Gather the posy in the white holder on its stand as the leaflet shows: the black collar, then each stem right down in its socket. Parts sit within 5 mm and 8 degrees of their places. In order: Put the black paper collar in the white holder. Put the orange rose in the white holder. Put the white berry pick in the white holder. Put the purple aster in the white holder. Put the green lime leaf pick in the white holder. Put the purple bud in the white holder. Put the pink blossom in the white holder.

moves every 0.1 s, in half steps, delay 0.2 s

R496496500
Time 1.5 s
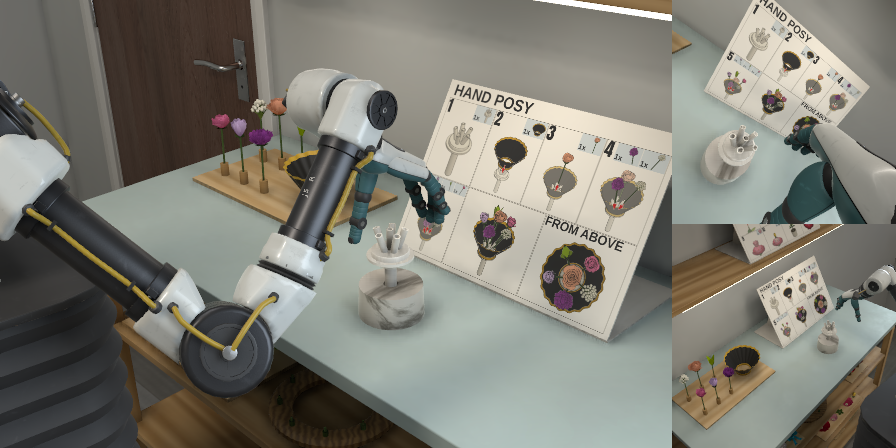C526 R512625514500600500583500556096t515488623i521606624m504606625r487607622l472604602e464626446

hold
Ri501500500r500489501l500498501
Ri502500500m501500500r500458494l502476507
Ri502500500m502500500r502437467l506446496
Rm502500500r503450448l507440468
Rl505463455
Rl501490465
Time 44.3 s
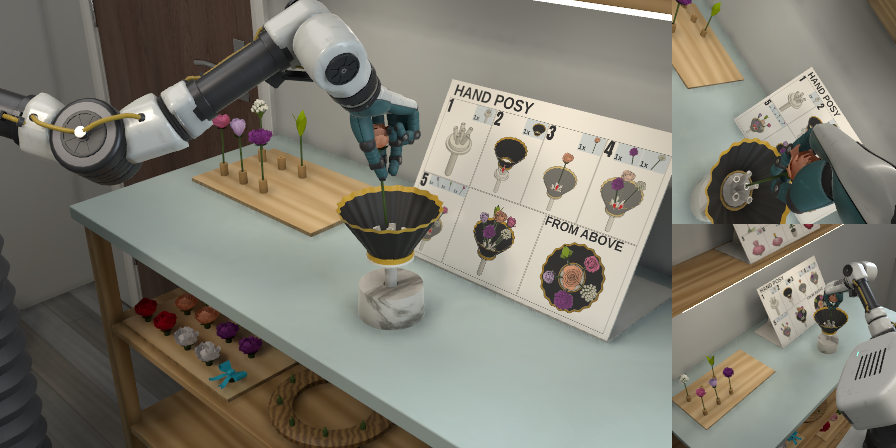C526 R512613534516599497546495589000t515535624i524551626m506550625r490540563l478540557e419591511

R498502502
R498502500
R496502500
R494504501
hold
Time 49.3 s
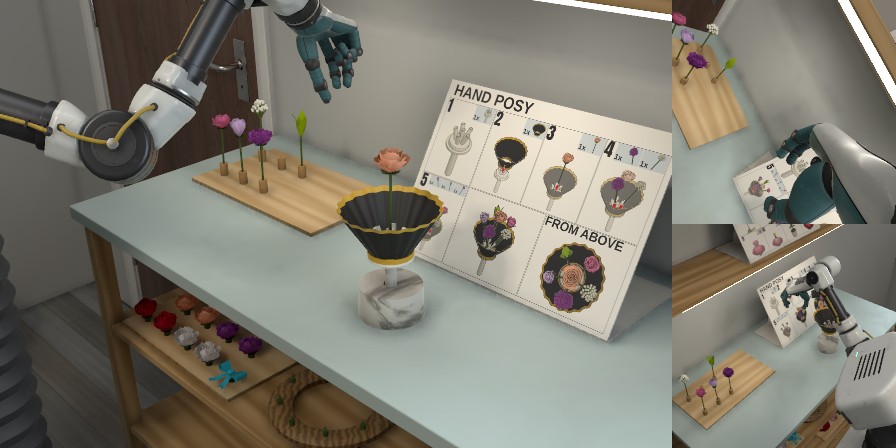C526 R492596577523597496535495594049t515515624i524578625m506579625r490540566l479539560e420601532

R450518599498490496500
R452522599498490496500
R452522599497490494500
R452526601497490494500
R454526600497490494500
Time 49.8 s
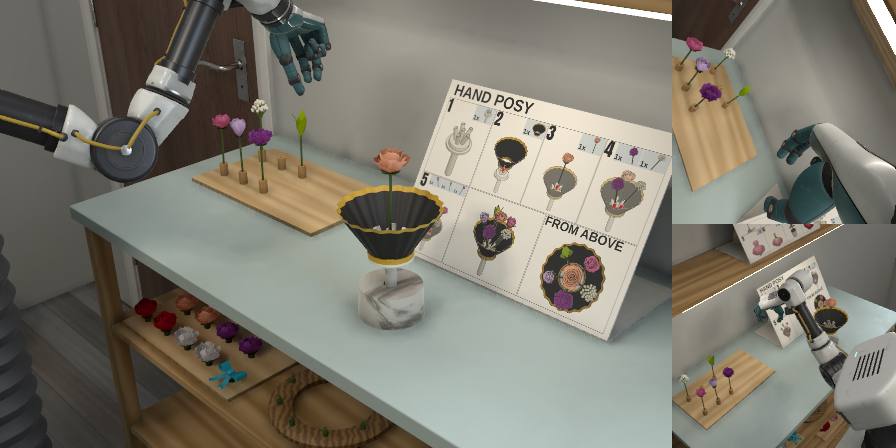C526 R481601603527596496527496596049t515515624i524578625m506579625r490540566l479539560e413610555

R456528600498490496500
R456526600498492496500
R456528600498492496500
R456528602499490494500
R458528602499490494500
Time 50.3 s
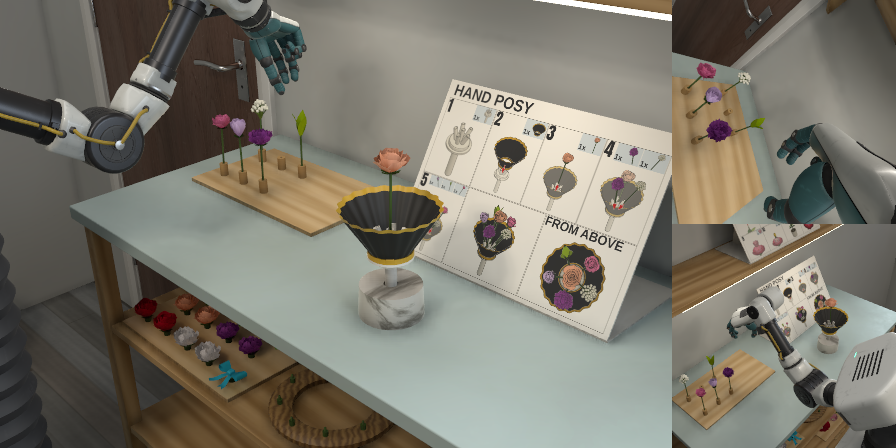C526 R471608626530595496520498598049t515515624i524578625m506579625r490540566l479539560e401613577

R460528602500492496500
R460528602498492496500
R460528602500492496500
R462528601500492496500
R462530599500492496500
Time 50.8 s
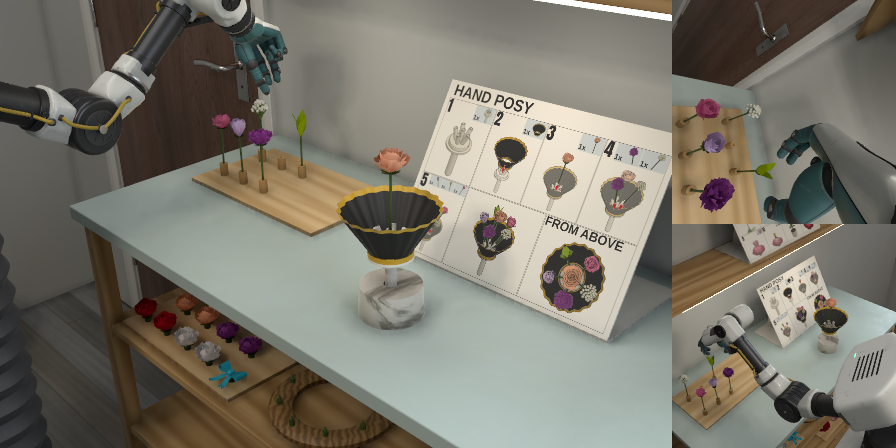C526 R460617655534594497512499599049t515515624i524578625m506579625r490540566l479539560e388611593

R464528597500492496500
R467530593501494496500
R476526569502496498500
R483522544502496498500
R492510519
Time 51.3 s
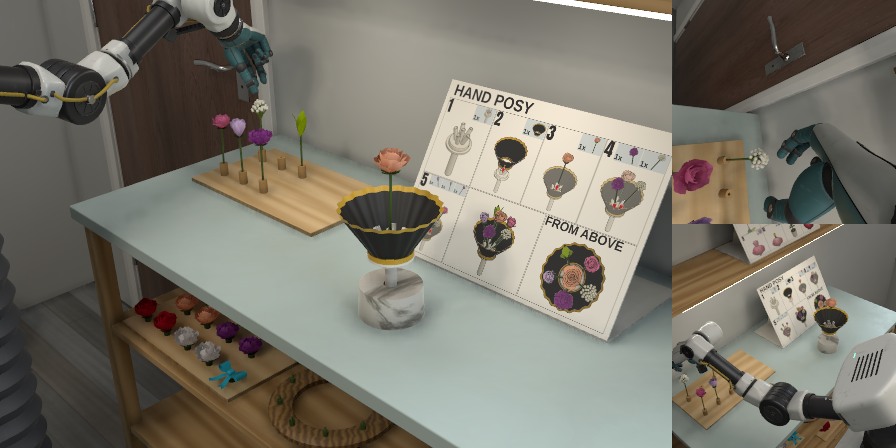C526 R451625680537593498505500600049t515515624i524578625m506579625r490540566l479539560e381601603

hold
hold
hold
hold
hold
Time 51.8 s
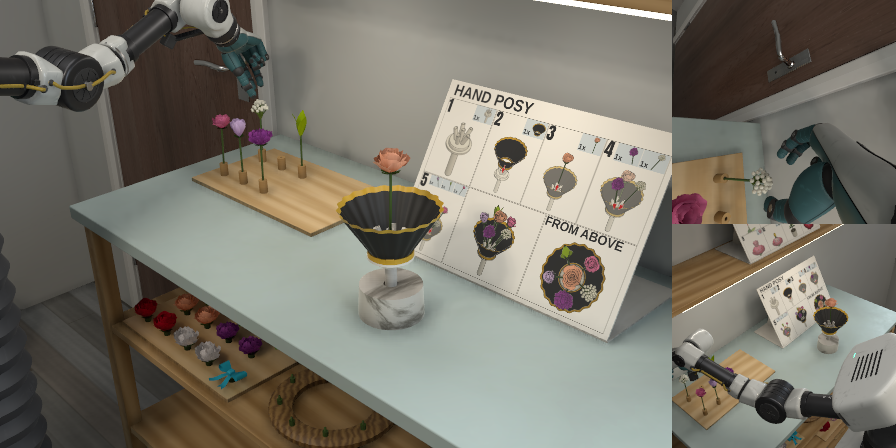C526 R449629686537593499503499600049t515515624i524578625m506579625r490540566l479539560e380597605

R498498498
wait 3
R500510498498502500500i500501500m500501500
R501524496
R501540496
R500548496
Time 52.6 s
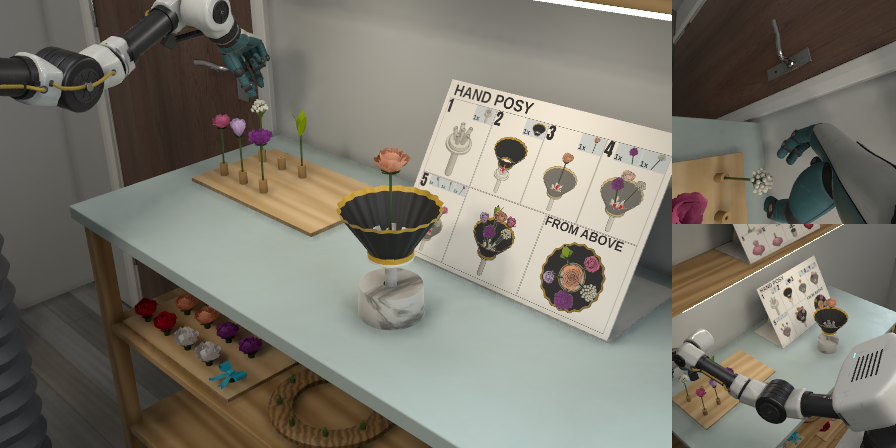C526 R450630686537593499503500600049t515515624i524579625m506579625r490540566l479539560e381597605

R498554498
R496550500
R494542501
R494532501
R494518501
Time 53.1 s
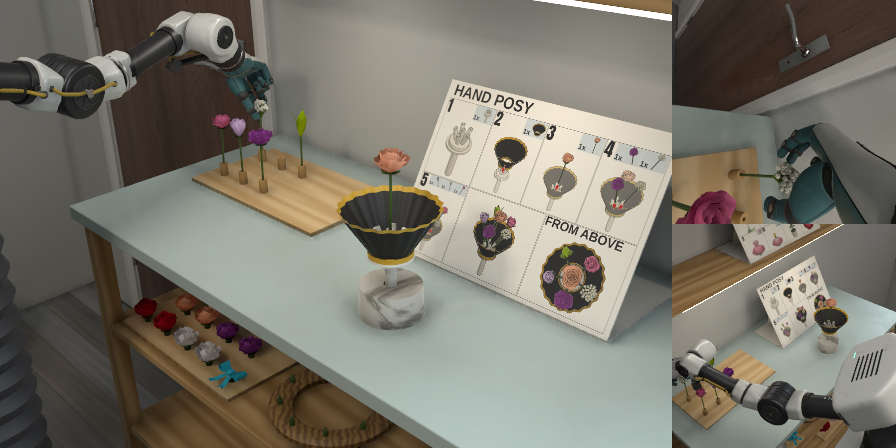C526 R451643686537593498504500600050t515515624i524579625m506579625r490540566l479539560e381600604

hold
R498502500
Rr501500501
hold
Rt500505500i500495500m500496500r500500501
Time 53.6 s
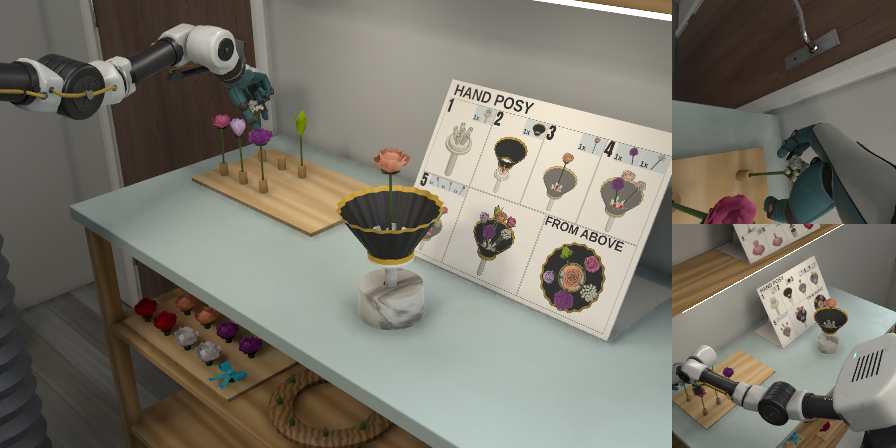C526 R451647686537593498504500600050t515515624i524579625m506580625r490540565l479539560e381600604

hold
Rt500505500i500495500m500496500
Rt500504500i500495500m500496500
Rt500504500i500495500m500496500
Ri500495500m500496500
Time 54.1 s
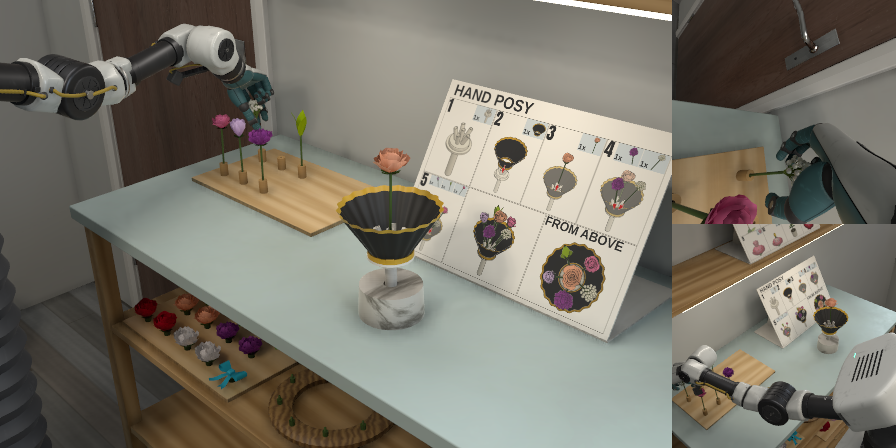C526 R450647686537593498504500600041t515519624i524574625m506576625r490540566l479539560e381600604

Rt500504500i500495500m500496500
Rt500504500i500495500m500496500
Rt500504500i500495500m500496500
Rt500504500i500494500m500496500
Rt500504500i500494500m500496500
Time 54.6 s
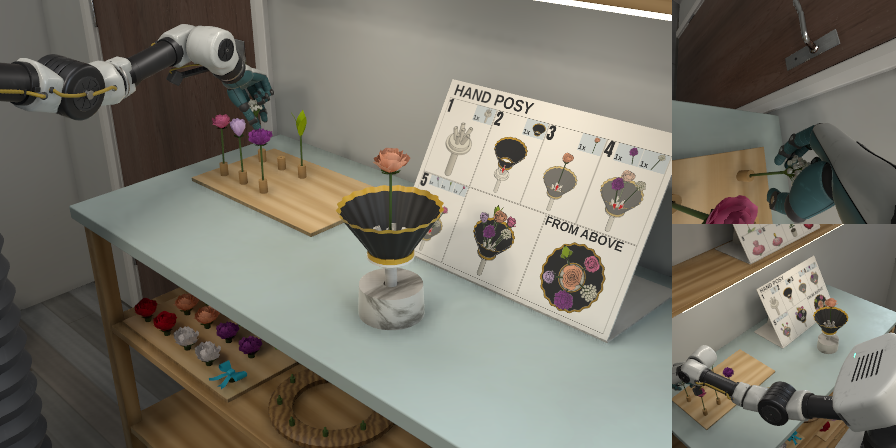C526 R450647686537593498504500600028t515525624i524566626m506569625r490540566l479539560e381600604

Rt500504500i500494500m500496500
Rt500504500i500494500m500496500
Rt499504500i500494500m500496500
Rt499504500i499494500m500496500
Rt500505500i499499499m500496500
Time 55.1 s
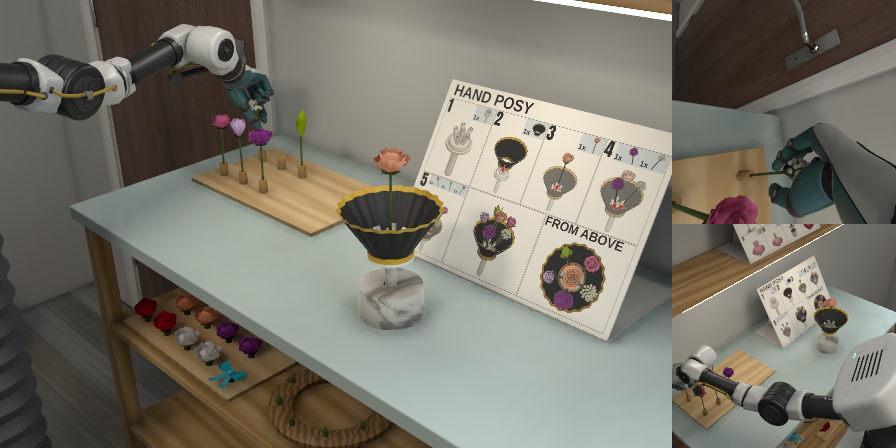C526 R450647686537593498504500600015t516530624i524558626m506563625r490540566l479539560e381600604

Rt500505500m500496500
Rt500499500m500496500
Rm500495500
Rm500495500
Ri500499500m500495500
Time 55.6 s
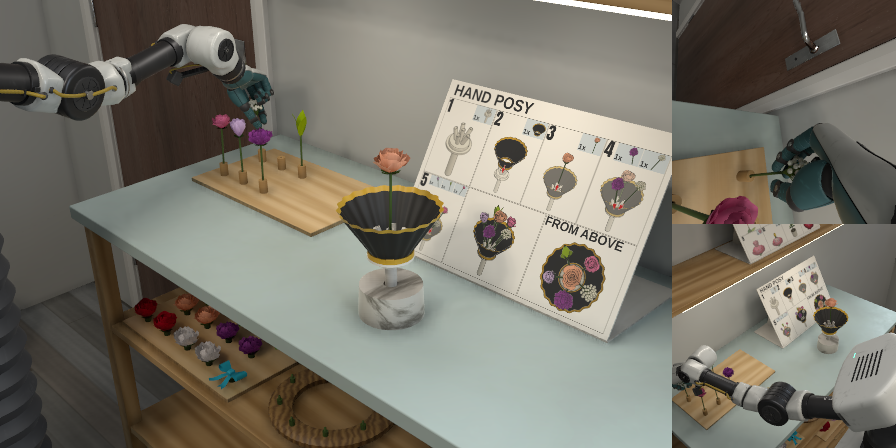C526 R450647686537593498504500600007t515535625i524557626m506557625r490540566l479539560e381600604

Rt500505499i500498499m500501499r500500499l500501499
Rr500500498l500501498
Ri499497499m500502500r500500497
R496492499l500500498
R496480499
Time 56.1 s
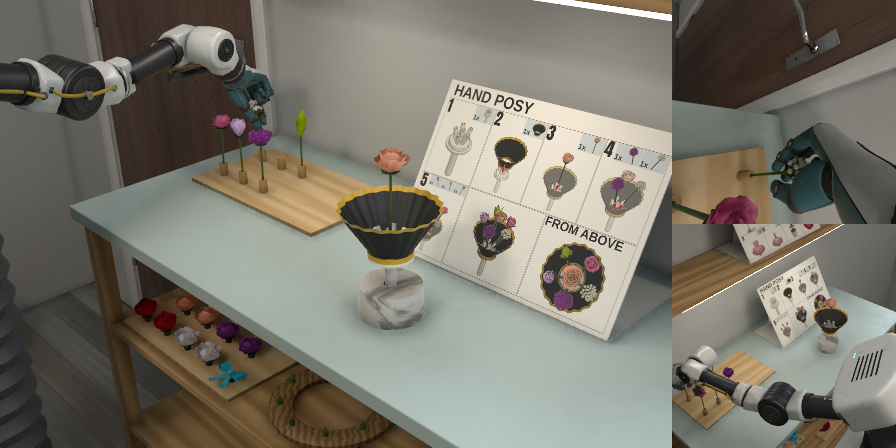C526 R450647686537593498504500600005t515535624i524557625m506553624r490540565l479539559e381600604

R496466500
R498452500r500501499
R498450498
R496456499
R496468499t500502500i500499500
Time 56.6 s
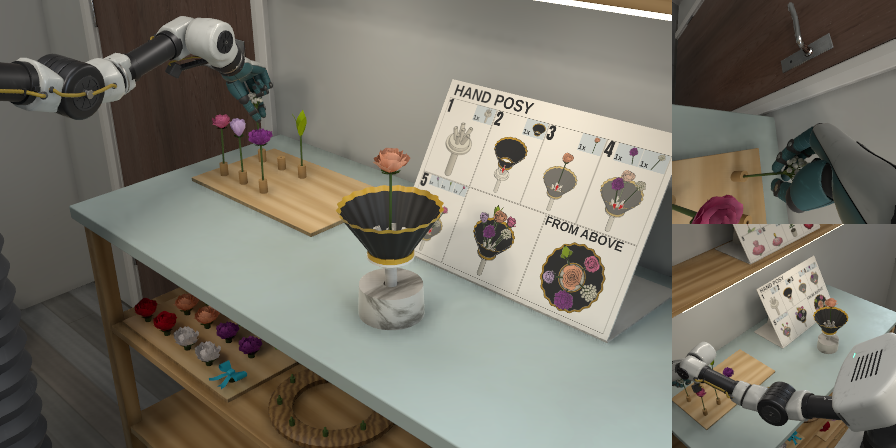C526 R450642686537593499504500600004t515536624i524556625m506554625r490540563l478539557e381600604

R496482500
hold
Ri500498500m500499500
Ri500498499
R497492494
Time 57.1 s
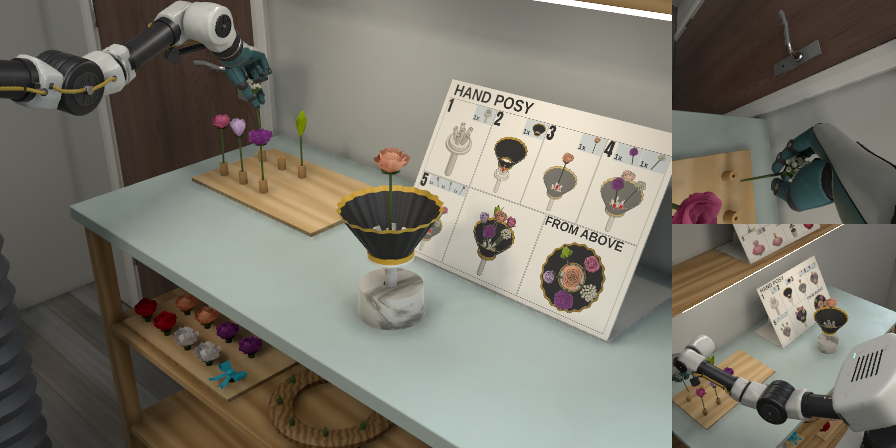C526 R450636686537593498504500600003t515537624i524556626m506554625r490541562l478539557e381598605

R502482484500502500500
R510470465500504500500
R519460439502506500500
R526456418502508500500
R532456403502510500500
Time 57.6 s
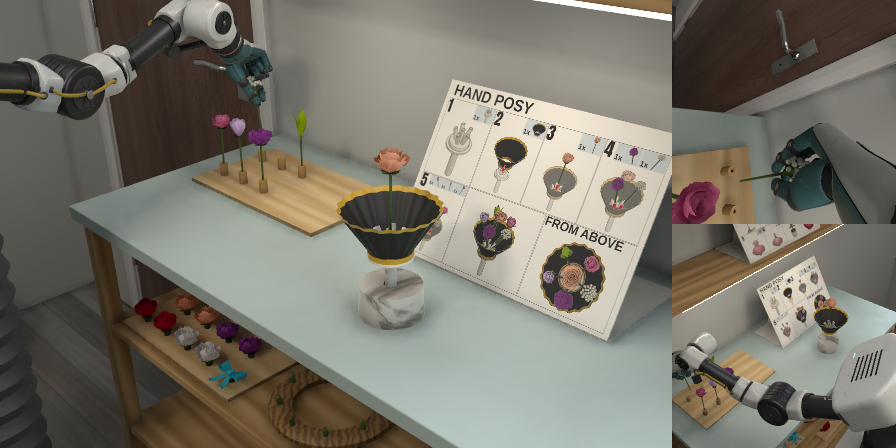C526 R452633683537593498505500600002t515537624i524555625m506553625r490541562l478539557e381601603

R538460399502510500500
R540464398502510502500
R542466400502512502500
R544468400504514501500
R544470402504514501500
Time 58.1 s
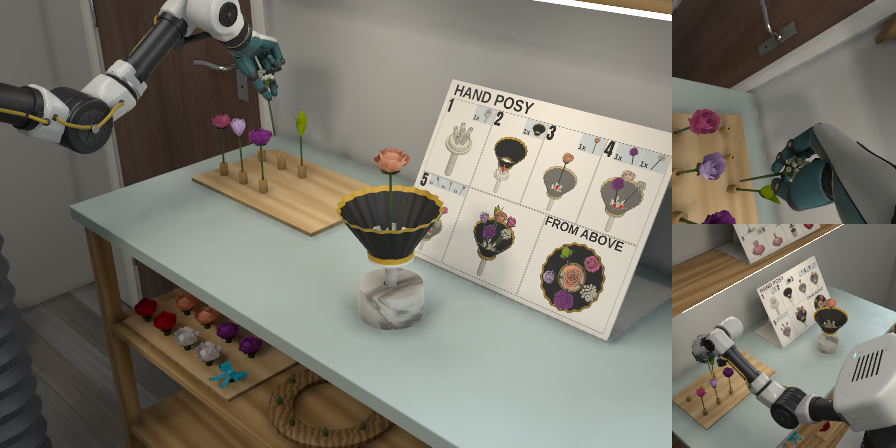C526 R460624659537593498513497599002t515537624i524555625m506553625r490541562l478539557e386612594

R546470402504514503500
R546468402504514503500t500502499
R548470403504514503500
R548470403504516501500
R550470403504516503500i499498500
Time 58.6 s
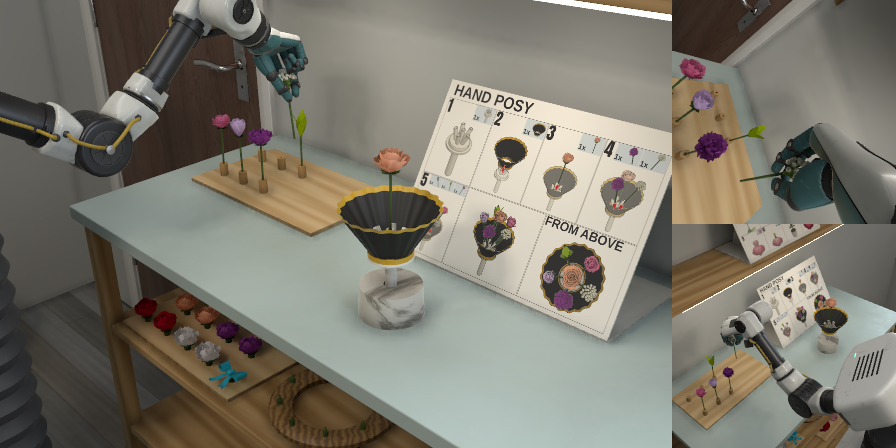C526 R473616634535594498525493597001t515537624i524555625m506553625r490541562l478539557e397617578

R550470403506516503500t500501500
R551470405506516503500
R551472405506518503500
R553472405507518505500
R553472405507518505500
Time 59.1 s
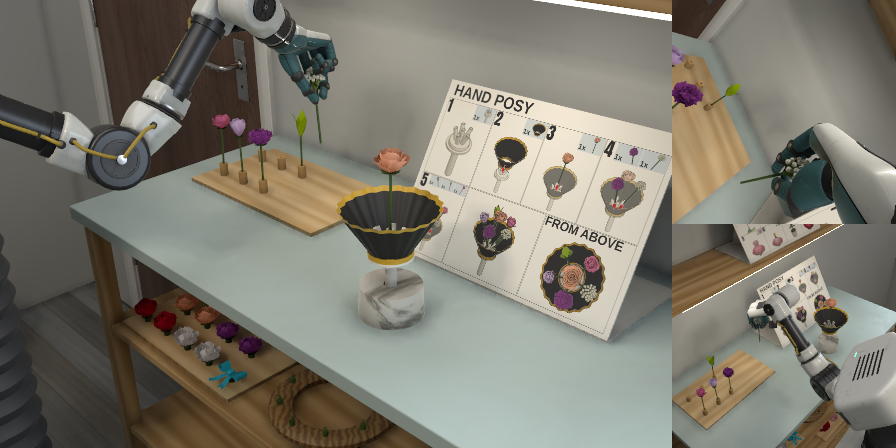C526 R485610612532595498537490592001t515538624i524555626m506553625r490541562l478539557e409615558

R552470403507518505500
R551472405509518505500
R550472403509520505500
R550474401507518505500
R550476401507518505500
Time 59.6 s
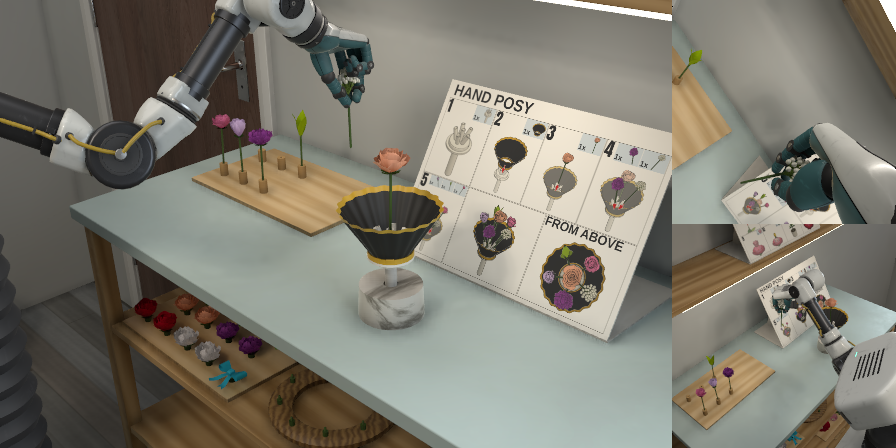C526 R499604587527596498552487585002t515537624i524555626m506553625r490541562l478539557e417606539

R548478401507518507500
R546480400507520507500
R544482398507518507500
R540488396507518507500
R533494395507518507500
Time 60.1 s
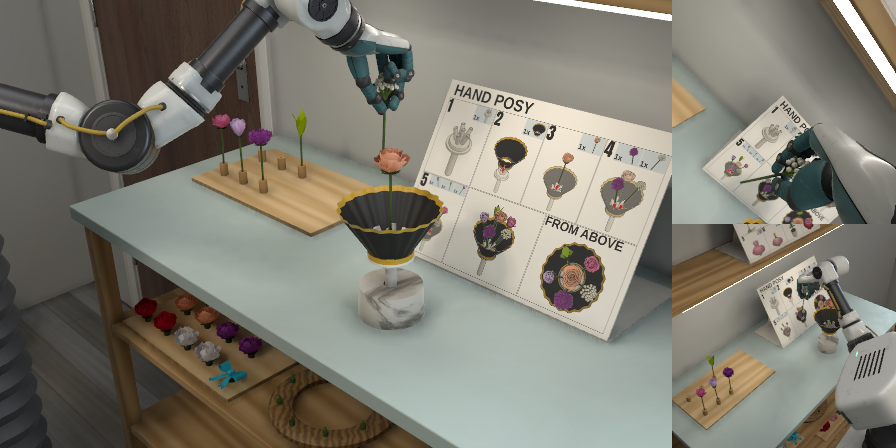C526 R514599560520598501567485573001t515537624i523555625m506553625r490541562l478539557e422595528

R525502392505518507500
R513512392505518507500
R496530402505516507500
R482544416505516507500
R471552445503512506500
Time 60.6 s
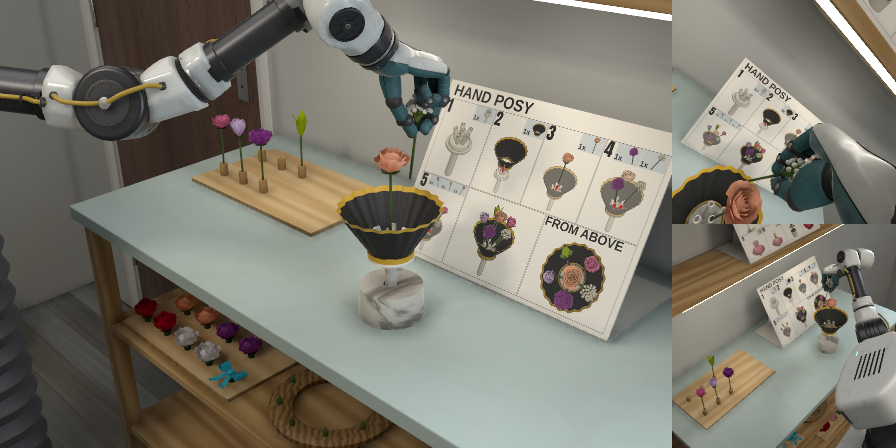C526 R523599535514599505577486562001t515538624i523555625m506553625r490541562l478539557e424581523

R469548474502508504500
R475536497500504502500
R485522506
hold
hold
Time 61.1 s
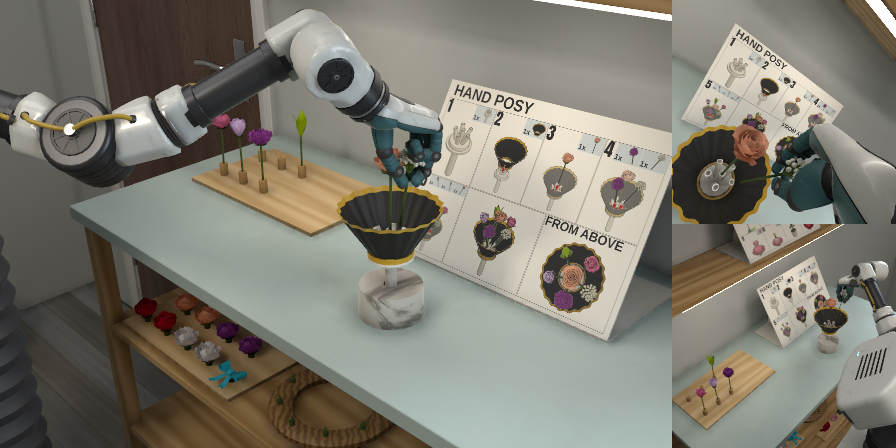C526 R518612520509599506584489553001t515538624i523555625m506553625r490541562l478539557e418589506

hold
hold
hold
hold
hold
R492496503
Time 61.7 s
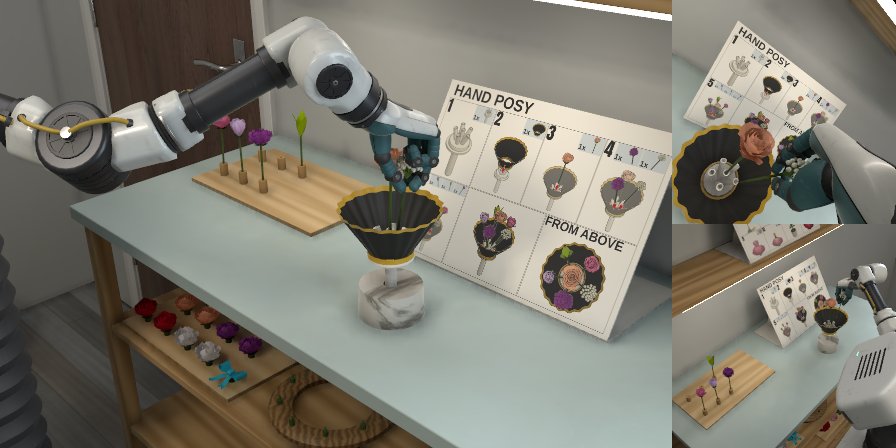C526 R518613521509599506584489553001t515538624i523555625m506553625r490541562l478539557e417590505

hold
hold
hold
R494500499504502500500
R490502501504502498500
R490504501504502498500
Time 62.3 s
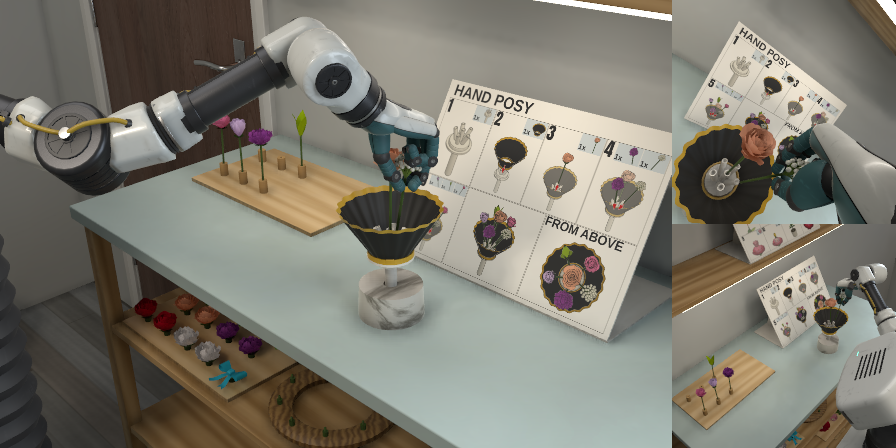C526 R518613521509599506584489553001t515538624i523555625m506553625r490541562l478539557e417590504

R492502503504500498500
R496504502
R498504502
R498504502
R498502500
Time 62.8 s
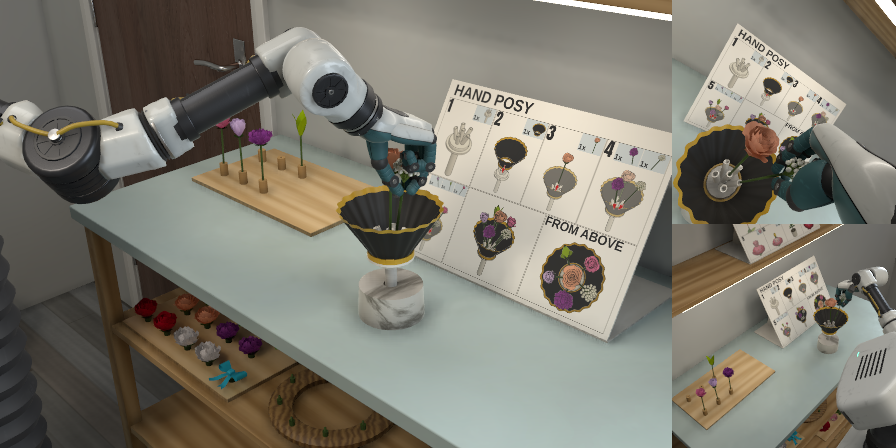C526 R517615521510599509585486552001t515538624i523555625m506553625r490541562l478539557e415590500

R496502500
R496502500
R494504503
R493504505
hold
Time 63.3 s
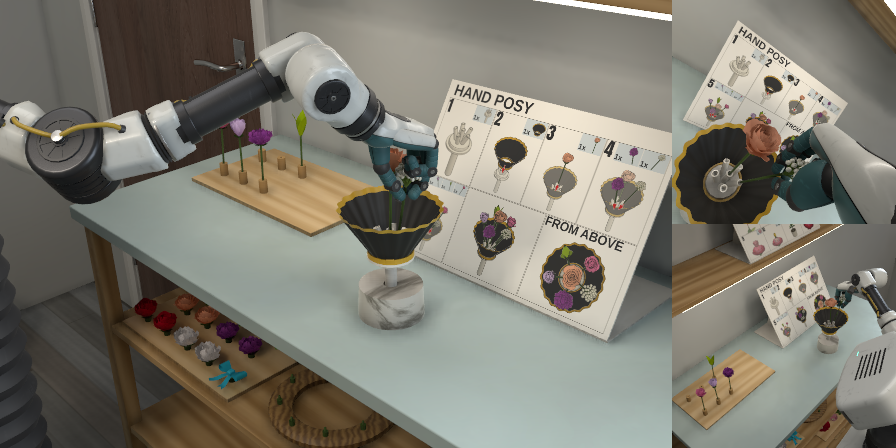C526 R518617521510599509585486552001t515538624i523555625m506553625r490541562l478539557e415591501

hold
hold
hold
hold
R492504503
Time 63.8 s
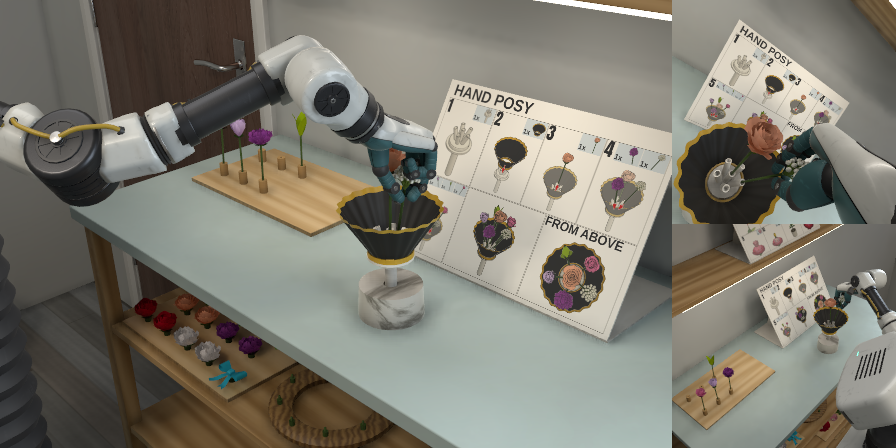C526 R517618522510599509585486552001t515538624i523555625m506553625r490541562l478539557e415591500

R491512507
R491518509
R491518507
R493514507
R495508505
hold
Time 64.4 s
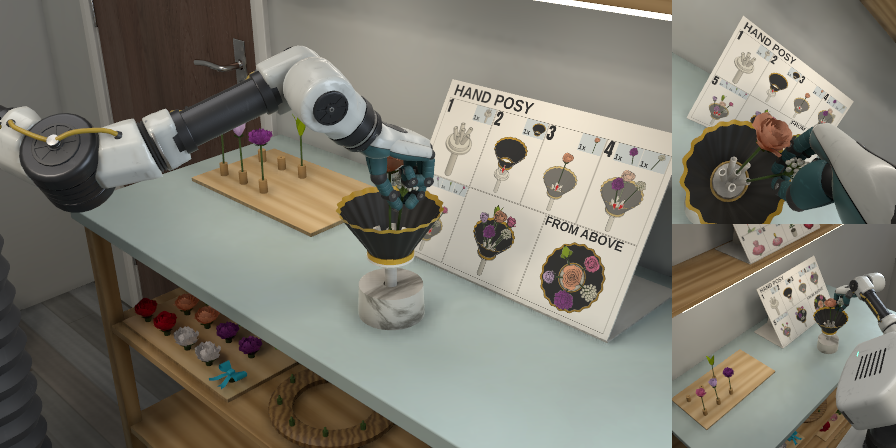C526 R517622523510599509585486552001t515538624i523555625m506553625r490541562l478539557e413593499

hold
R494496501
hold
hold
hold
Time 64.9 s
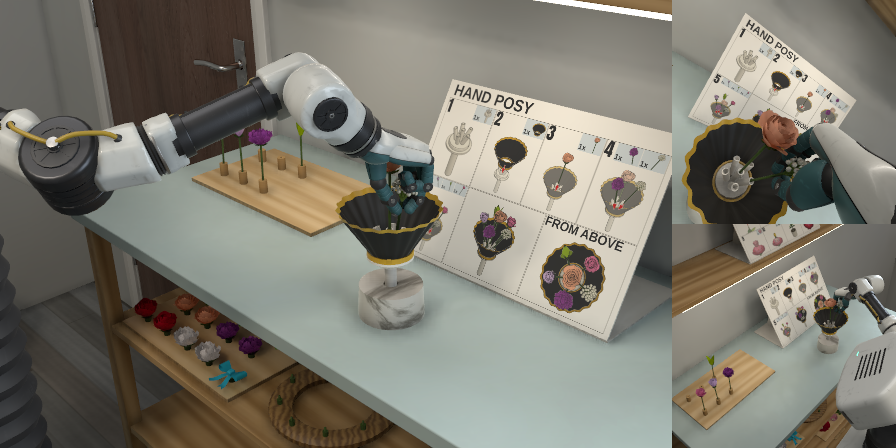C526 R516623524510599509585486552001t515538624i523555625m506553625r490541562l478539557e413593498

hold
hold
Rt499501500
Rt500501500i500499500
Rt500499500i500501500m500501500
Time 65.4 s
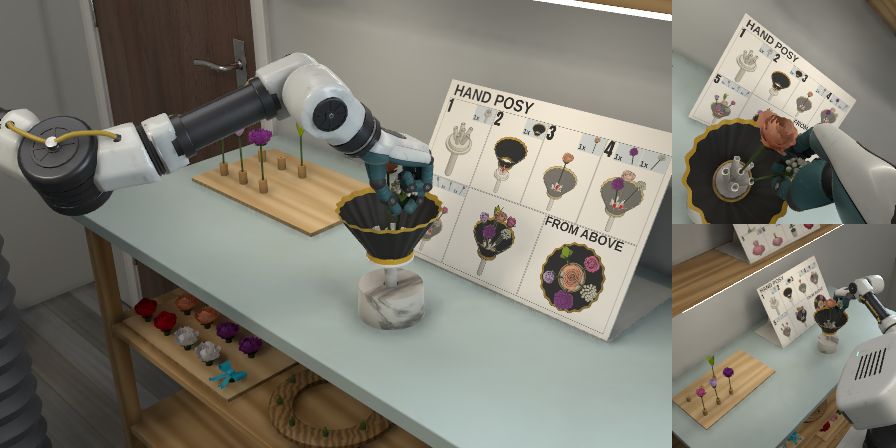C526 R516623524510599509585486552001t515538624i523555625m506553625r490541562l478539557e413593498

Rt501497500i500503500m500504500
Rt500495500i500505500m500506500
Rt500483500i500518499m500518500r500500502l500500501
Rt500482500i500519499m500520500l500500502
Ri500515500r500500502
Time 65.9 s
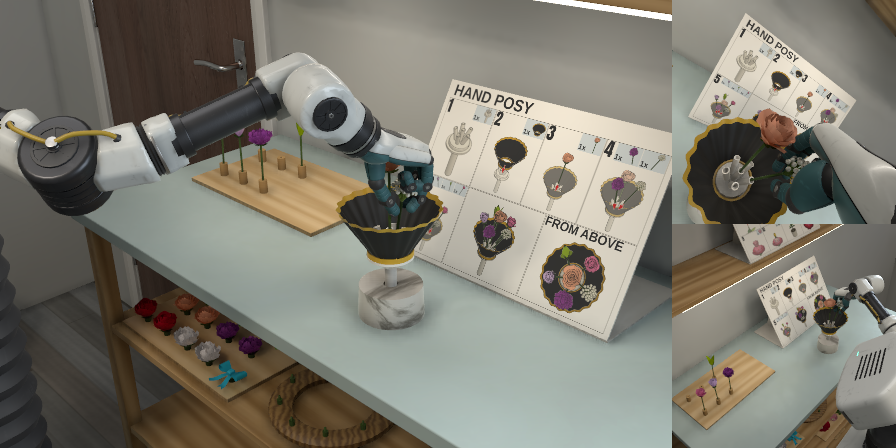C526 R516623524510599509585486552010t515533624i523559626m506558625r490541562l478539557e413593498

Rt500494500m500507500r500500502
Rl501500501
Rr500499501
Rr500499501
R496494500
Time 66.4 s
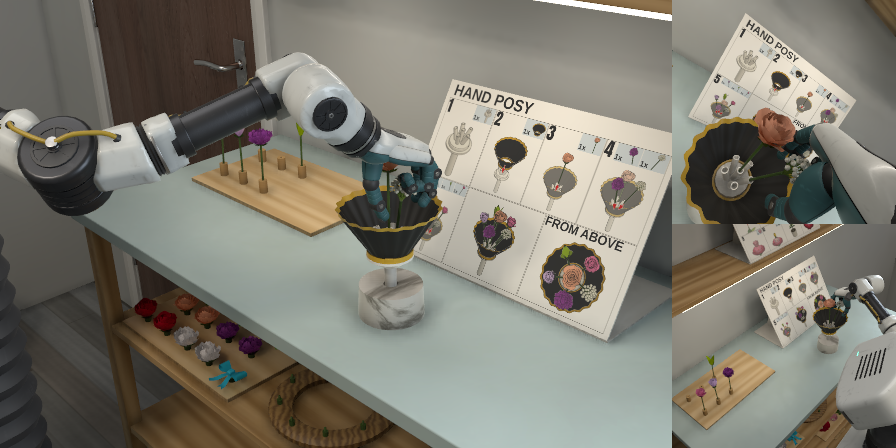C526 R516623524510599509585486552045t515517624i524577625m506576625r490541565l479539559e413593498

R498480496
R501464490
R502444482
R503434479
R502434484
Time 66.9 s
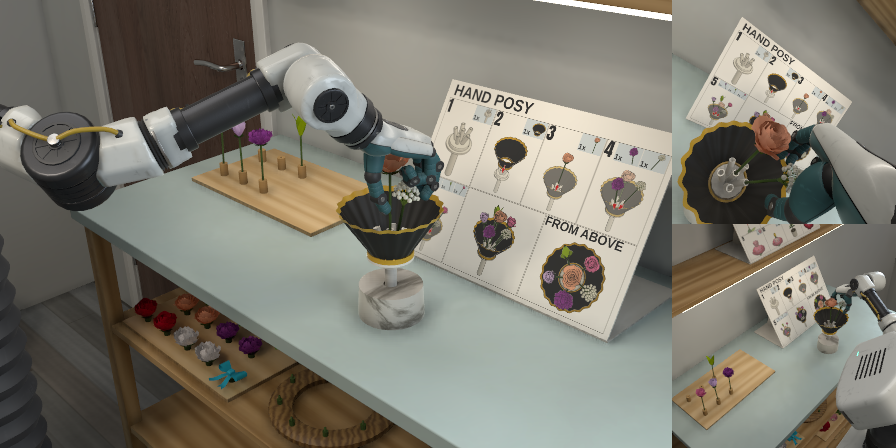C526 R517619522510599509585486552045t515517624i524577625m506576625r490540566l479539560e414592499

R497442494
R483452522498498498500
R470454550498494496500
R457460576496490497500
R451462591496488499500
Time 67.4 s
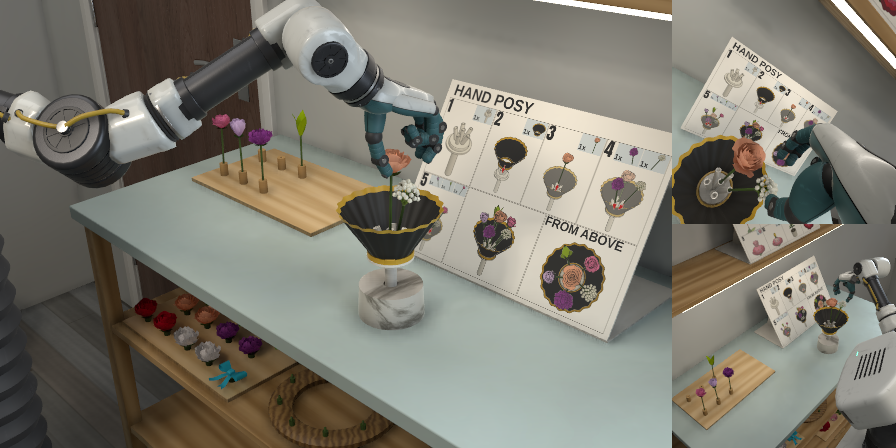C526 R517605522511599509584486552045t515517624i524577625m506576625r490540566l479539560e417588504

R448468599496488499500
R448474603498488496500
R450482603498486496500
R450486603496484497500
R452490605496482497500
